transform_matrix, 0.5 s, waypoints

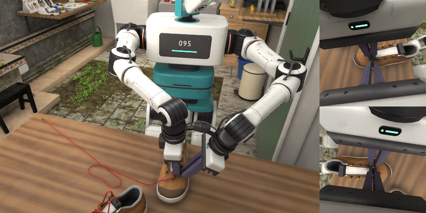R 541 14 80, -17 7 -98, 98 0 -17, 4. L 541 48 73, -15 -47 -87, -98 -1 18, 10. Base. Camera 1118 31 695, -83 -11 -54, -14 99 1
right matrix: 0.012 0.985 -0.173 0.541 0.998 0.000 0.069 0.014 0.068 -0.174 -0.982 0.080; gripper: 0.004
left matrix: 0.094 -0.984 -0.151 0.541 -0.881 -0.011 -0.472 0.048 0.463 0.177 -0.868 0.073; gripper: 0.010
base: 0.000 0.000 0.000

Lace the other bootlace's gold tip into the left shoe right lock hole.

right matrix: 0.012 0.985 -0.172 0.541 0.998 0.000 0.068 0.014 0.067 -0.173 -0.983 0.080; gripper: 0.014
left matrix: 0.094 -0.984 -0.151 0.541 -0.882 -0.012 -0.471 0.047 0.462 0.178 -0.869 0.074; gripper: 0.000
